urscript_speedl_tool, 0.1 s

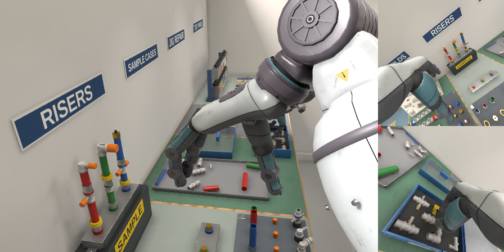R 360 643 1279, 4 99 15, -95 -1 31, 11, tips 21 36 153, 23 80 155, 9 54 91. L 43 268 388, 0 100 0, 94 0 -33, 119, tips 22 14 152, 30 -130 154, 6 -130 154. Base. Camera 714, -2 41 91, 100 6 0

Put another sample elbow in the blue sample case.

speedl(in_tool([0.109, 0.219, -0.042, 0.03, 0.05, -0.59]), a=5) # right
rq_move(232) # right
set_thumb([0.000, 0.000, 0.000]) # right
set_index([0.000, 0.000, 0.000]) # right
set_middle([0.000, 0.000, 0.000]) # right
speedl(in_tool([0.000, 0.000, 0.000, 0.00, 0.00, 0.00]), a=5) # left
rq_move(0) # left
set_thumb([0.000, 0.000, 0.000]) # left
set_index([0.000, 0.000, 0.000]) # left
set_middle([0.000, 0.000, 0.000]) # left
set_base([0.000, 0.000, 0.00])
